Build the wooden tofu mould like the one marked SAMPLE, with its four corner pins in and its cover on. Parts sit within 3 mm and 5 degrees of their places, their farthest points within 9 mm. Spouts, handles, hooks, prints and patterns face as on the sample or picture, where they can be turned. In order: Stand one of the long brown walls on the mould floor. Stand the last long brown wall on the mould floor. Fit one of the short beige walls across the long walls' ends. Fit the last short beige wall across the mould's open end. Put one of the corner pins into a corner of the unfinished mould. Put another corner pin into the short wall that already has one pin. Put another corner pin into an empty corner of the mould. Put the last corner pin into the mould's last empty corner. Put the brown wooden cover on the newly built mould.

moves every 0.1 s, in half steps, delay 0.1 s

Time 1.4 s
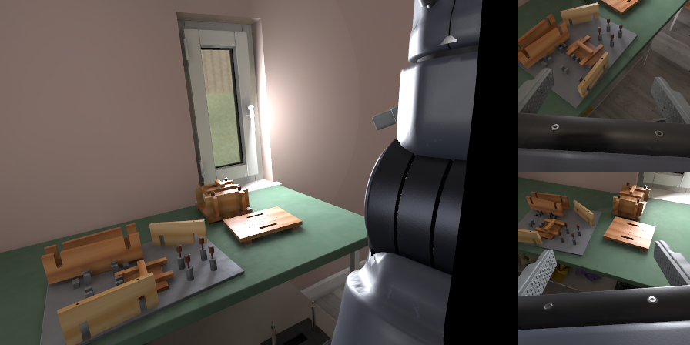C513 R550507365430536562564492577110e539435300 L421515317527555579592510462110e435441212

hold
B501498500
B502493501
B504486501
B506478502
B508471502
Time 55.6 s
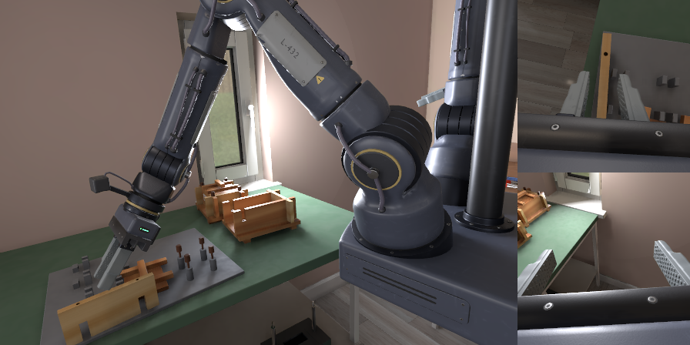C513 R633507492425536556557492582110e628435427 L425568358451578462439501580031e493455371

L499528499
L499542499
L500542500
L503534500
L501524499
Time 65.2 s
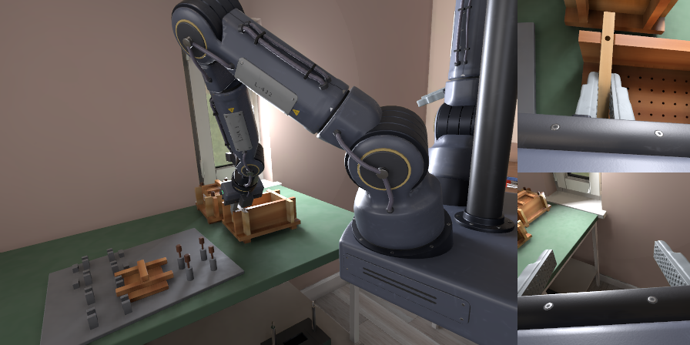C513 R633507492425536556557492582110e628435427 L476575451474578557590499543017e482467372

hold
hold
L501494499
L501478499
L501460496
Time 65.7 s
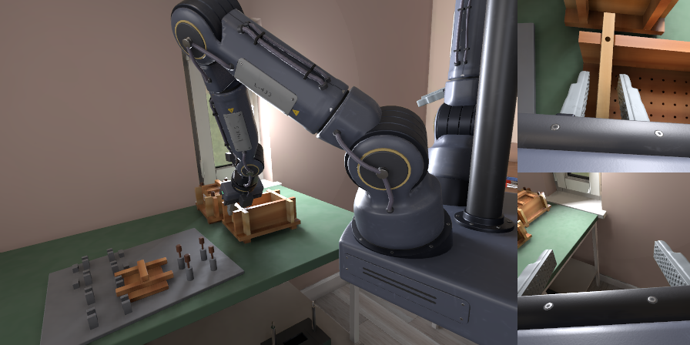C513 R633507492425536556557492582110e628435427 L475574451474578557590499543031e483465371

L495438486500496500500
L486428469499488501500
L473438443499480501500e569436465
L465466420499474499500e545460454
L455492407499470499500e518482449
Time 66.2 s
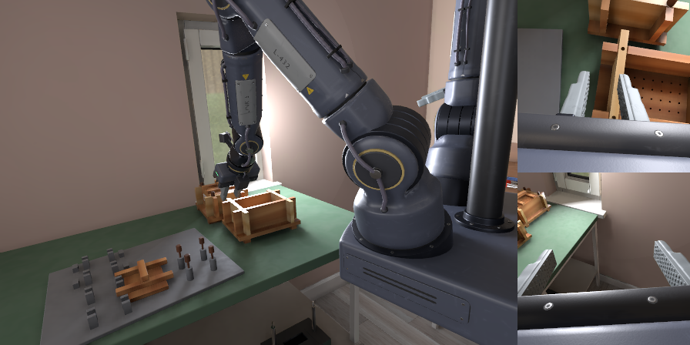C513 R633507492425536556557492582110e628435427 L470560440467578553584500554031e497451363

L452508402500468500500e504496449
L452518402500470500500
L457520406500472500500
L461520419499474501500
L472522436497480500500
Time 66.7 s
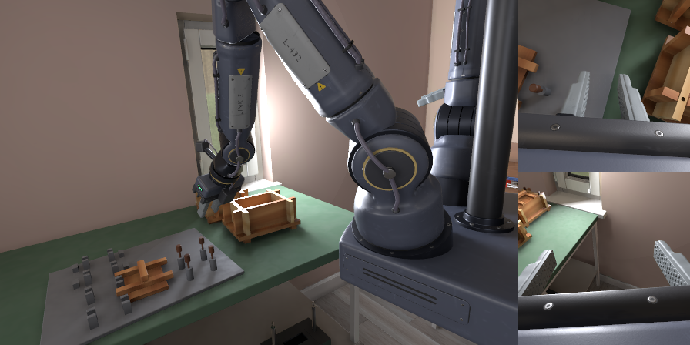C513 R633507492425536556557492582110e628435427 L459564417454578542567500574031e497452352

L481524460
L492524477500496500500
L497516491
L500506497
hold
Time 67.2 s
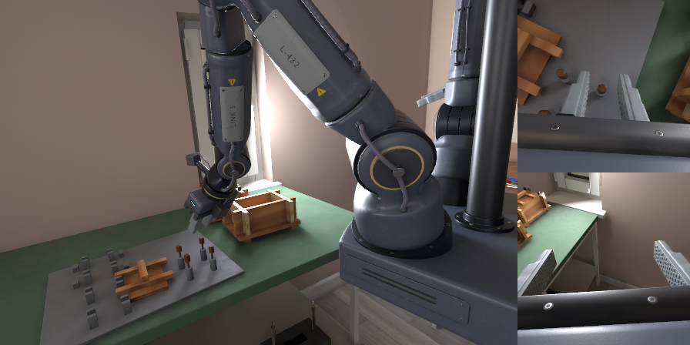C513 R633507492425536556557492582110e628435427 L456568411452579539564500577031e493455349

hold
L501508499
L501520499
L500528500
L500530500
L501522499
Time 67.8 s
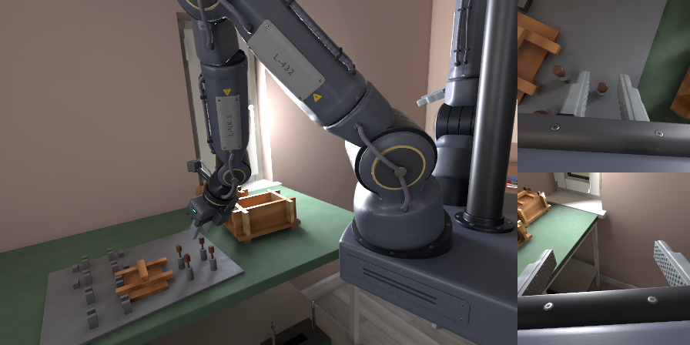C513 R633507492425536556557492582110e628435427 L456574411452579539564500577031e488459350

L501516499
hold
hold
hold
L501500499500500500469
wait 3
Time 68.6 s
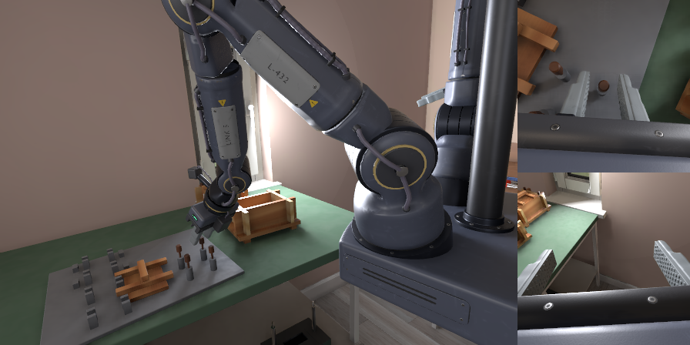C513 R633507492425536556557492582110e628435427 L456576411452579539564500577031e486462350

hold
hold
hold
hold
L503492500
L503480500
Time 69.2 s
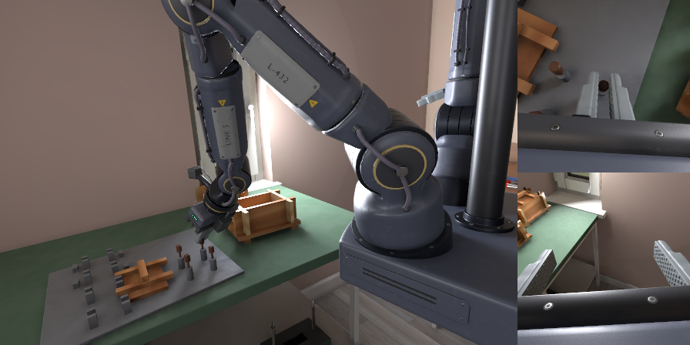C513 R633507492425536556557492582110e628435427 L456576411452579539564500577011e486461350

L501464499
L500450500
L500438500
L501434499
L501440499
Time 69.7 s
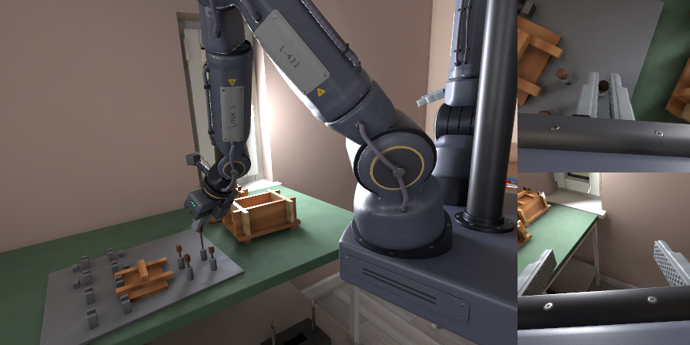C513 R633507492425536556557492582110e628435427 L456565411452579539564500577011e499450349

L501460499
L500476500
hold
hold
hold
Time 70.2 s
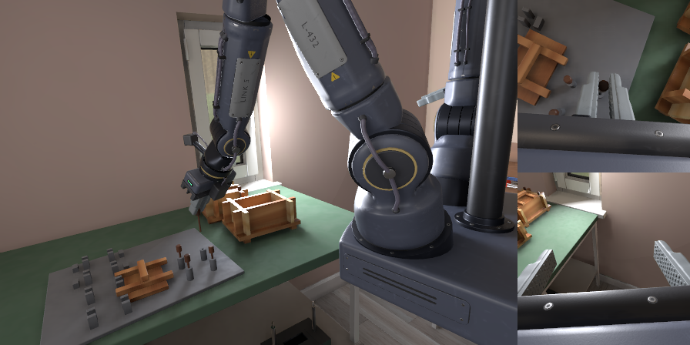C513 R633507492425536556557492582110e628435427 L456557411452579539564500577011e505446349

hold
L503478500
L508458509
L528450537503502503500
L545458567504504504500
L561472586505506509500
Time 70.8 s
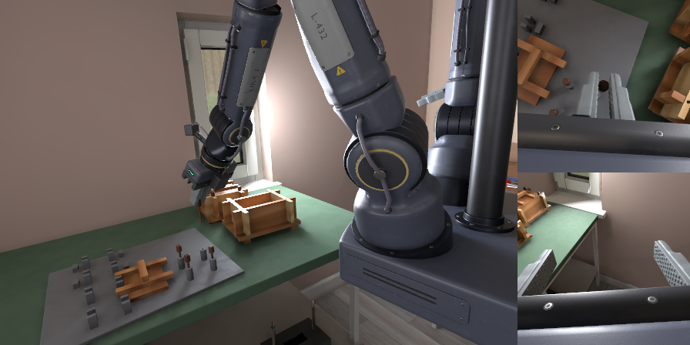C513 R633507492425536556557492582110e628435427 L459550416452578541564500577011e512443350

L565484593508508511500
L566492595511510512500
L565496596511508509500
L566498595507508504500
L569498595501508501500
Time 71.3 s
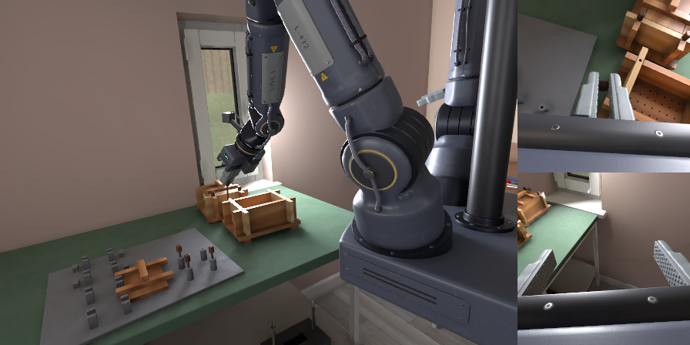C513 R633507492425536556557492582110e628435427 L476547440449570549569500572011e506445363

L569500592496508496500
L569502592492508491500
L570502590490510490500
L569504589489508491500
L562510579492506491500
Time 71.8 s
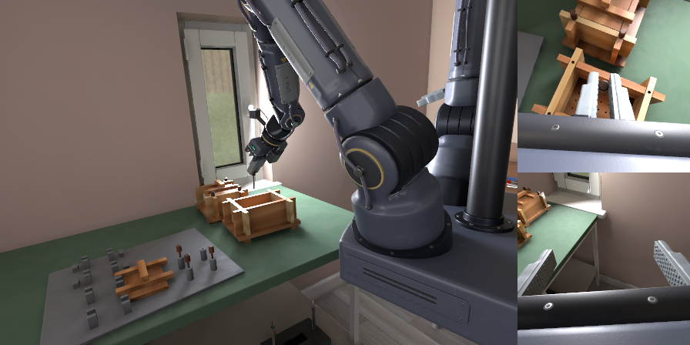C513 R633507492425536556557492582110e627435427 L493547463456576548574500567011e506449382

L551516565494504494500
L530522540497504497500
L515526519
L504518504
L501506499
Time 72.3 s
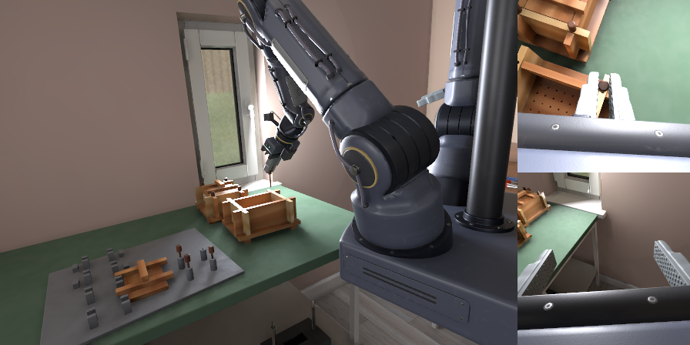C513 R633507492425536556557492582110e628435427 L503553476460579546576501565011e507454394

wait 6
L500498497
hold
hold
L500504497
L500510497
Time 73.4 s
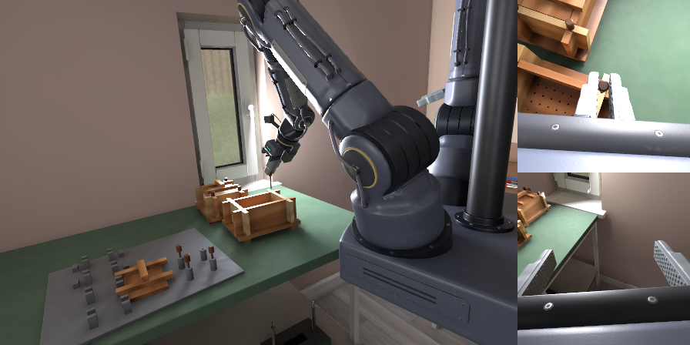C513 R633507492425536556557492582110e628435427 L503553476460579547576500565011e506454394

L500514497
L500514497
L500518497
L501524496499500499500
L500530497
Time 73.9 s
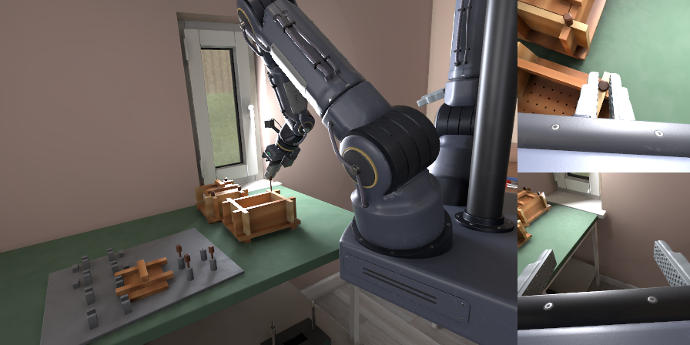C513 R633507492425536556557492582110e628435427 L503558476460579547576500565011e506456397

L499538496
L499544496
L499544496
L500536494
L500524494497498500500
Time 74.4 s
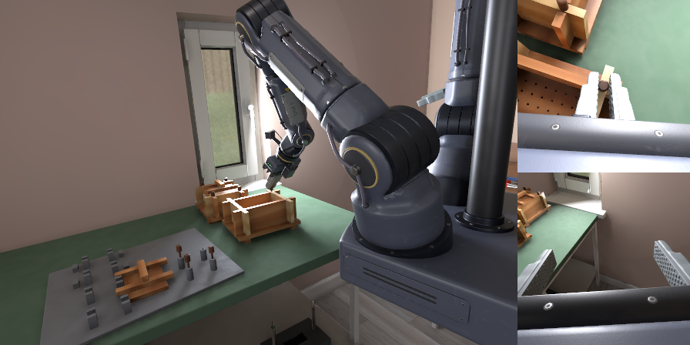C513 R633507492425536556557492582110e628435427 L503567476460579547576500564011e504461402

L500514494
hold
L499510496499500499500
L500504497500500500500
hold
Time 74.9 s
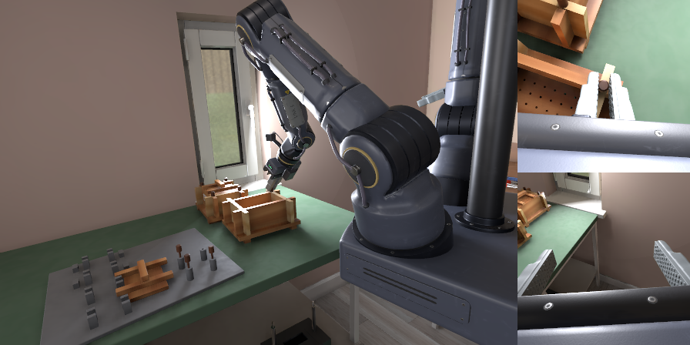C513 R633507492425536556557492582110e628435427 L503567476460579547576501565011e505461403

hold
hold
L500502497499500499516
L500500497499500499520
hold
L500500497500500500500
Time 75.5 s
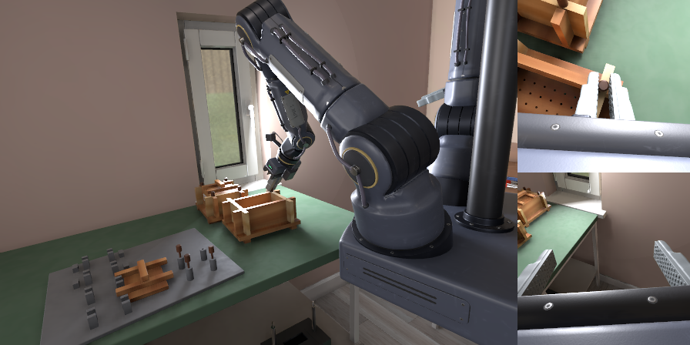C513 R633507492425536556557492582110e628435427 L503567476460579546576501565025e505461403

hold
L500494497
L495482489
L486468477500502500500
L464470454500510500500
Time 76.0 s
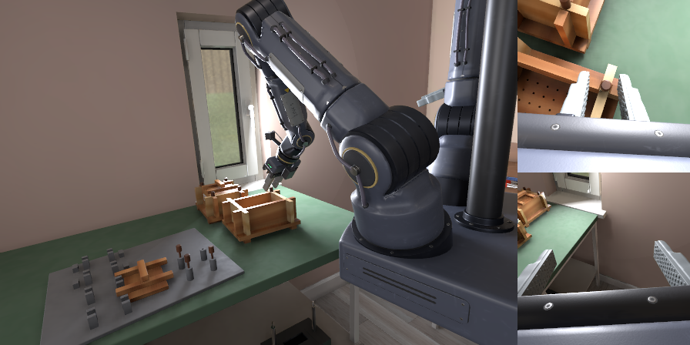C513 R633507492425536556557492582110e628435427 L501564474460579546576501565031e504459399

L442482437500520500500
L424490429499526499500
L418494432499528499500
L421496426499528499500
L429496418499528499500
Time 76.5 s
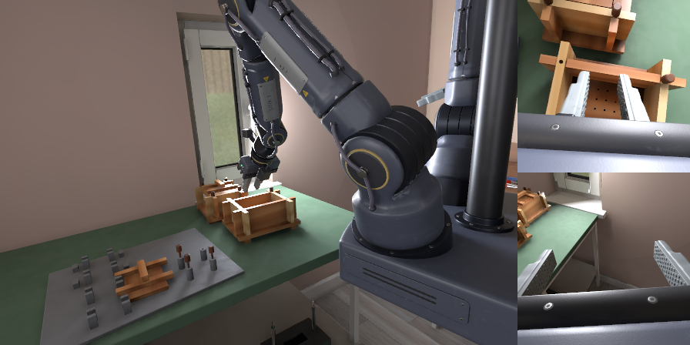C513 R633507492425536556557492582110e628435427 L483561458471580553588500547031e498453378

L441496407499528499500
L457496400500526500500
L468498392500522500500
L475498388500520500500
L481498388499520499500
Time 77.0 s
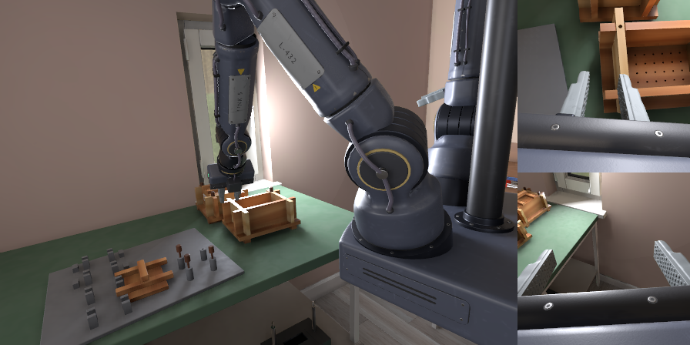C513 R633507492425536556557492582110e628435427 L472560432484580558596500526031e497451354

L482498387499520499500
L484502391499520499500
L481508391499520499500
L479520409500514500500
L479530426500508500500
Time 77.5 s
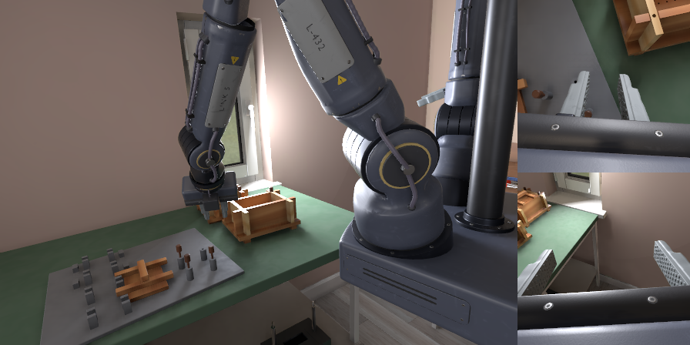C513 R633507492425536556557492582110e628435427 L467562405494580559600500510031e502450340

L485536456500504500500
L495534483
L500522497
L501508499
hold
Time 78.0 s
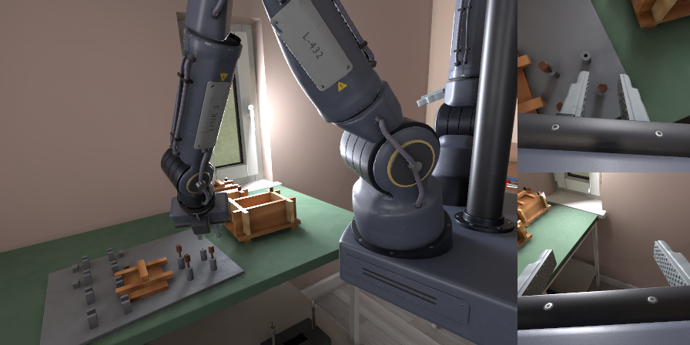C513 R633507492425536556557492582110e628435427 L465569399495580559600500508031e497454337

hold
hold
hold
L501498501
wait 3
L501510501
L501522501
L501530501
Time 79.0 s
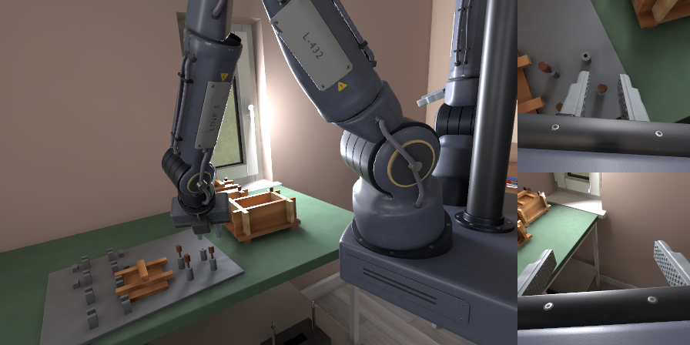C513 R633507492425536556557492582110e628435427 L465570400495580559600500508031e495456337

L500528500
L501522499e480522488
L501516499e487516490
Le492508494
hold
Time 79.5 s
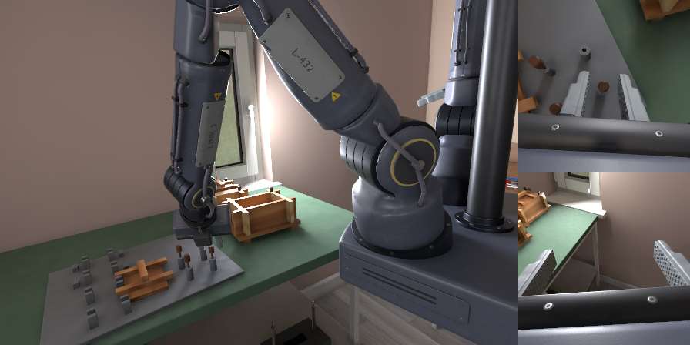C513 R633507492425536556557492582110e628435427 L465576400495580559600500508031e491460335

hold
L501500499500500500469
hold
hold
hold
hold
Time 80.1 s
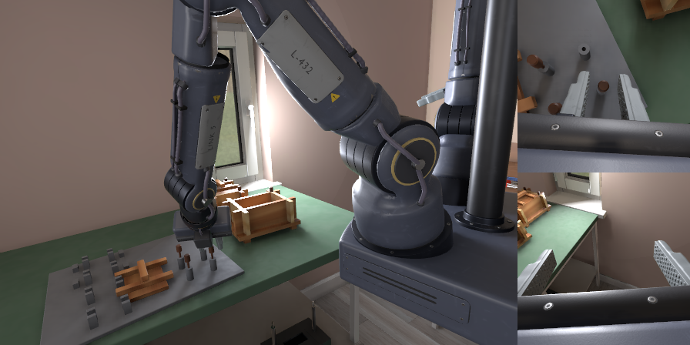C513 R633507492425536556557492582110e628434427 L465576400495580559600500508019e491460335

hold
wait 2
L501496501
L501486501
L501474499
L501458499
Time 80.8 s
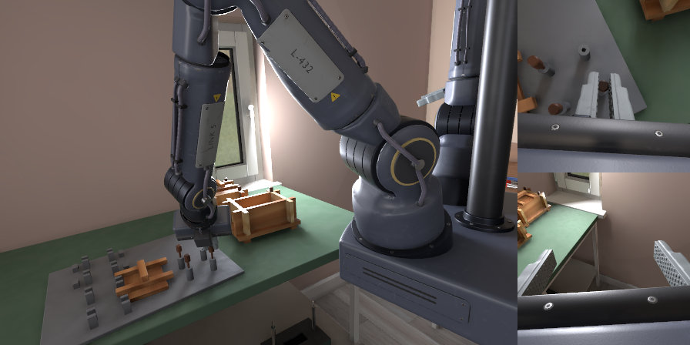C513 R633507492425536556557492582110e628434427 L465574400495580559600500508011e493458336

L500446500
L501436501
L501436501
L501448499
L501468499
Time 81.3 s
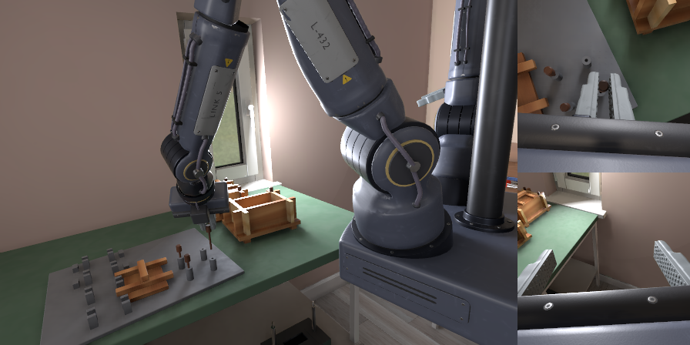C513 R633507492425536556557492582110e628434427 L465560400495580559600500508011e505448339

L501486499
hold
L500498500
hold
hold
L508484509
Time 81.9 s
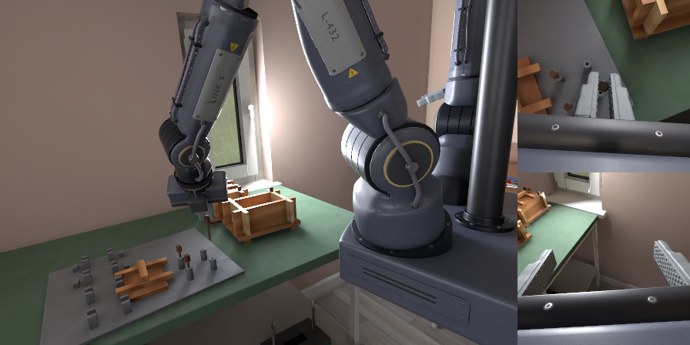C513 R633507492425536556557492582110e628434427 L465557400495580559600500508011e506447339

L521468522500502500500
L543466550500510500500
L561476575500516500500
L572486589500520500500
L573490590501520501500
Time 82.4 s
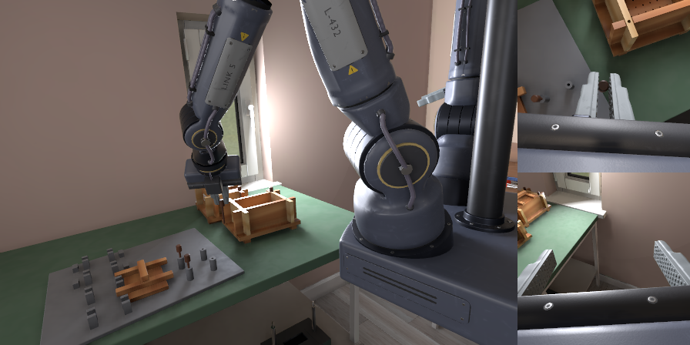C513 R633507492425536556557492582110e628434427 L476551414501581559600500499011e511444342

L576492593503522500500
L577490592503522500500
L582490588501524499500
L585490585500524500500
L586492584500524500500e479508551
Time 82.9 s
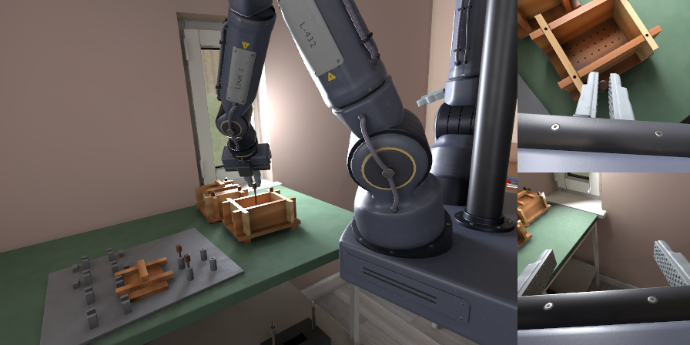C513 R633507492425536556557492582110e628434427 L497549437513580558598500478011e506445351

L582492579501522501500
L575498572503518500500
L562508562501512499500
L542520540500506500500
L522526520
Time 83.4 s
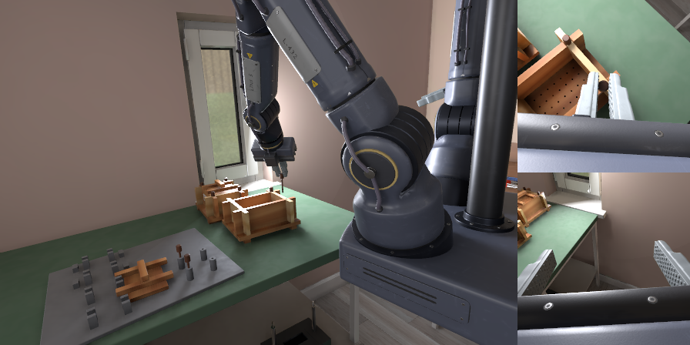C513 R633507492425536556557492582110e628435427 L514551454521580556594500465011e502448366

L507518504
hold
hold
L501498499
hold
L501504499
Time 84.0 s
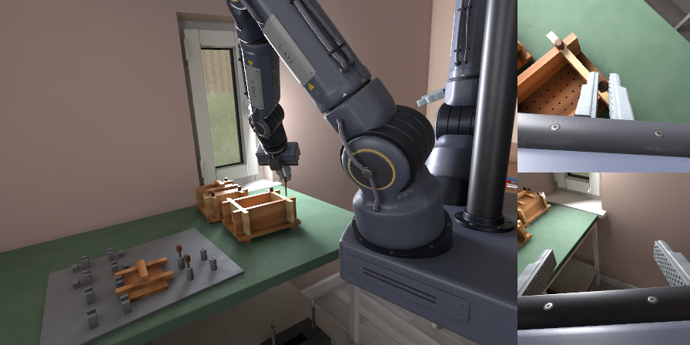C513 R633507492425536556557492582110e628435427 L515553455520580556594501465011e501449369

L501510496
L501514496
L500514497
L500518497499500499500
L501522496
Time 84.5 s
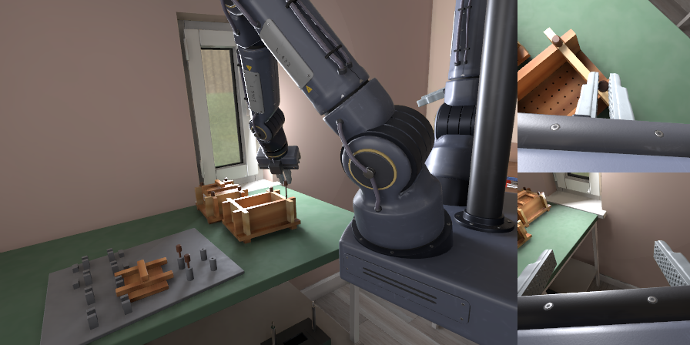C513 R633507492425536556557492582110e628435427 L515557455521580556594500465011e498451370

L503530497
L503540497
L503544497
L503544497
L501534496
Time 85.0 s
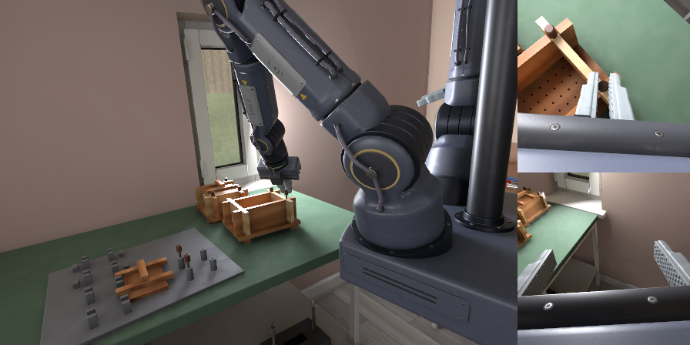C513 R633507492425536556557492582110e628435427 L515565455521580556594500465011e492457374

L501522496
hold
L503510497
L501506499
L501504499500502500500
L501502499
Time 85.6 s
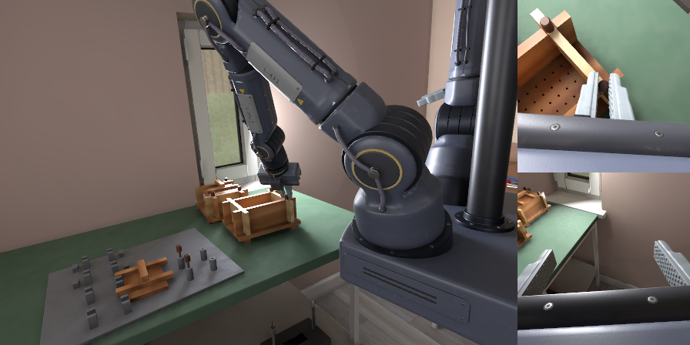C513 R633507492425536556557492582110e628435427 L515567455521580556594500465011e490459375

hold
hold
L501502499500500500516
L501500499500500500520
hold
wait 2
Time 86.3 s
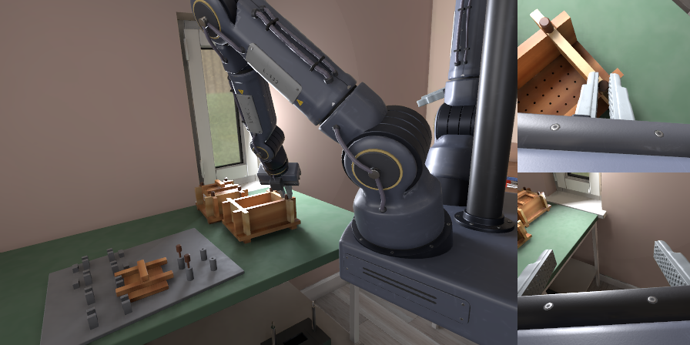C513 R633507492425536556557492582110e628435427 L515567454521580556593500464019e490459375

hold
hold
L499496499
L493484493
L482470484500498500500
L458470465500496500500
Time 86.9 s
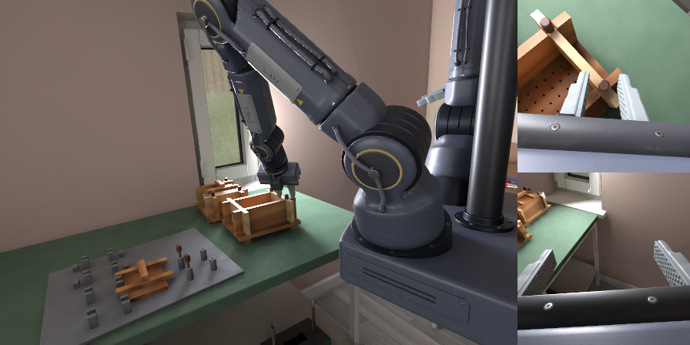C513 R633507492425536556557492582110e628435427 L514565454521580556593500464031e491457372

L434480449500492500500
L418490438500490500500
L415494435503488500500
L414496433503488500500e494508422
L414496433500488500500e500508431
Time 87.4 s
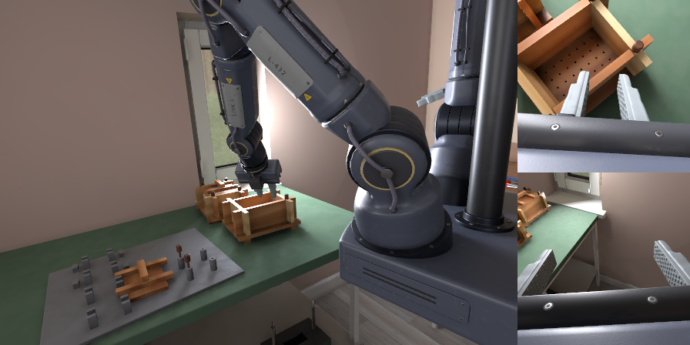C513 R633507492425536556557492582110e628435427 L496561440517579559596500472031e491456353

L415496435500488500500e505506442
L412496435500488500500e507504449
L415496435501488499500
L415496435501488499500
L412496435500486500500
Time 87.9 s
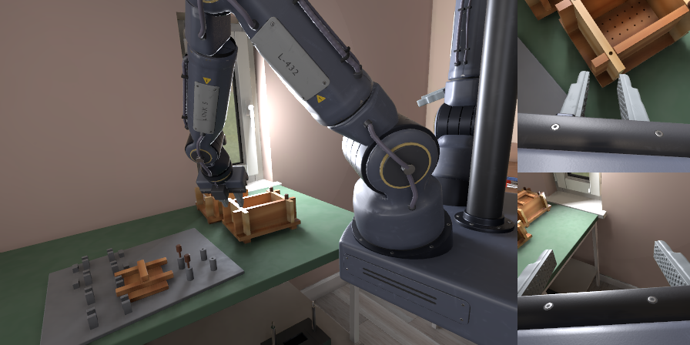C513 R633507492425536556557492582110e628435427 L473561424511579561598500483031e492458340

L415496438501488501500
L414502436501488501500
L419508436500488500500
L430520445500490500500
L448530461
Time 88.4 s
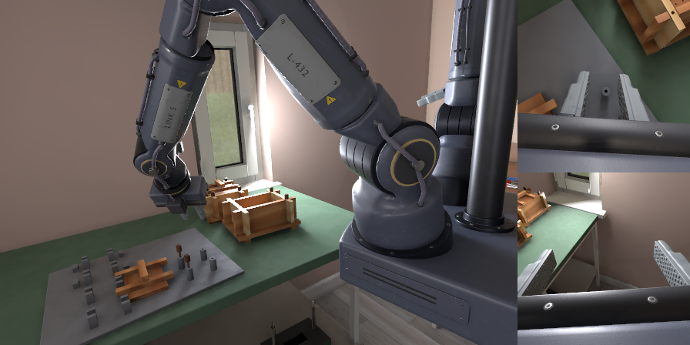C513 R633507492425536556557492582110e628435427 L451561407504578562600500493031e490461334

L469536477500498500500
L487530490
L499518499e489516491
hold
hold
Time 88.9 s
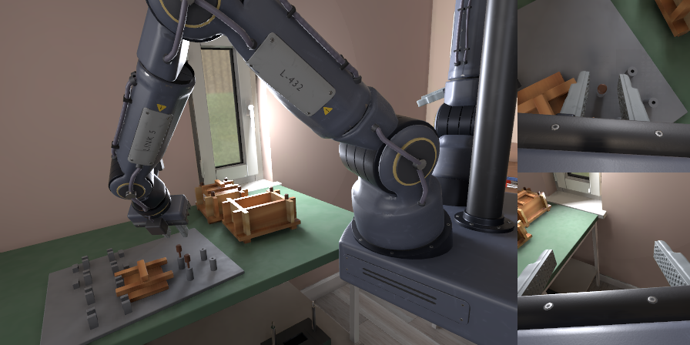C513 R633507492425536556557492582110e628435427 L445568403503578562600500495031e486467332

hold
L503510500
L503522500
L503530500
L501528499
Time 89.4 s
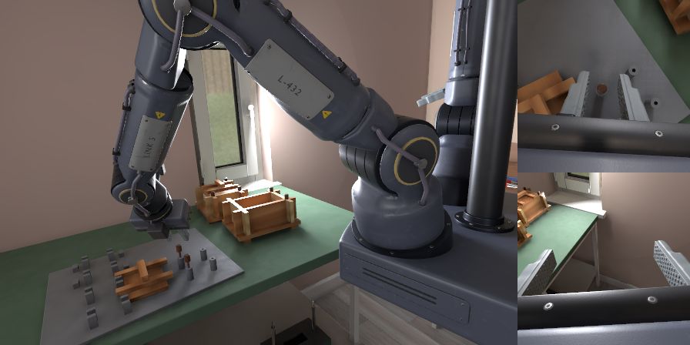C513 R633507492425536556557492582110e628435427 L445572404503578562600500495031e484469332

L501522499
L501516499
hold
hold
hold
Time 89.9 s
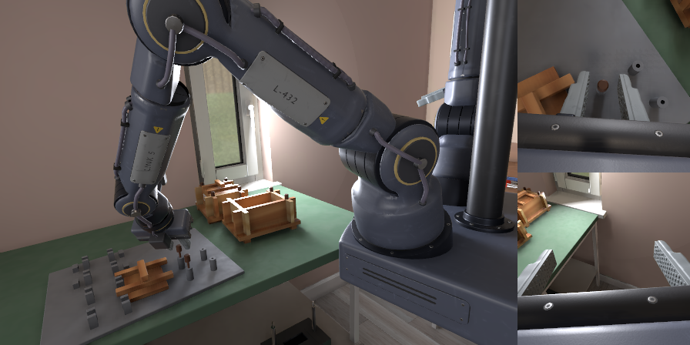C513 R633507492425536556557492582110e628435427 L445576403503578562600500495031e482472331

L501498501500500500469
hold
hold
hold
hold
hold
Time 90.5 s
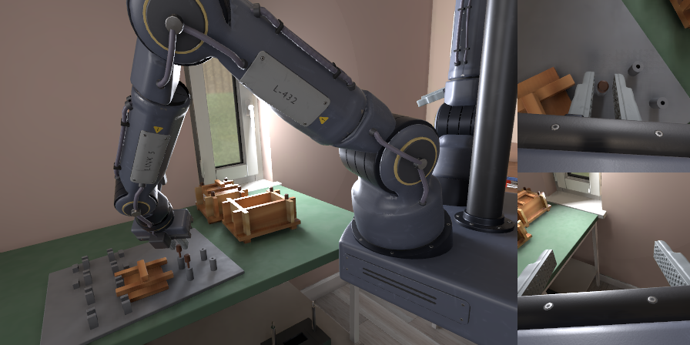C513 R633507492425536556557492582110e628435427 L445576404503578562600500495011e482472332

hold
hold
L501492499
L501482499
L501466499
L503450500
